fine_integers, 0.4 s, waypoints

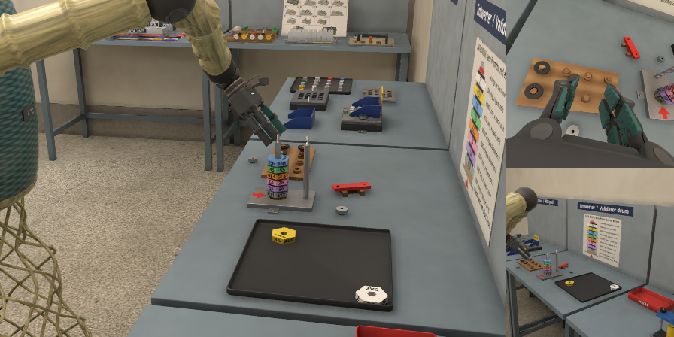R 739 297 96, 64 -17 -75, -25 -97 1, 46. Base. Camera 799 -1257 591, -7 93 -36, 100 7 -1
73874,29730,9580,28280,-3491,10780,4593,0,0,0

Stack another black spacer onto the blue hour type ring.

75400,34981,7268,28906,-1603,11048,4593,1,0,5
